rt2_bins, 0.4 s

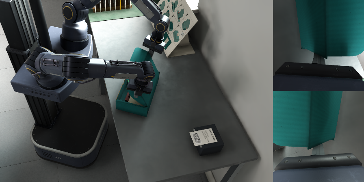R 495 -133 913, -19 15 -97, 97 16 -16, 0. L 497 133 912, -19 -15 -97, -97 16 16, 0. Base. Camera 675 -1004 2037, -13 62 -78, 97 26 4

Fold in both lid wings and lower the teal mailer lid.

0 98 128 103 128 97 128 255 98 128 103 127 96 127 255 128 128 128
